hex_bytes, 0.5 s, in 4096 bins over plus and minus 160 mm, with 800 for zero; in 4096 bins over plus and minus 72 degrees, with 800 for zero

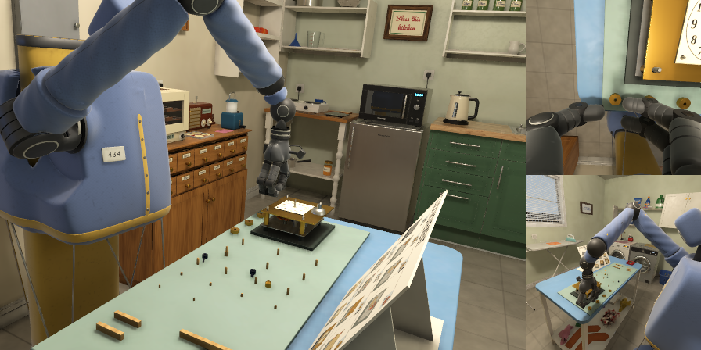R 68 406 1267, -1 100 0, -46 -1 -89, 24, tips 0 -24 157, 15 22 159, -15 23 159. Base. Camera 472, 2 26 96, 100 -8 0

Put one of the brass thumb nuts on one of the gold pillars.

804802915800800800D488007EF81080081980F80080E80D800800800
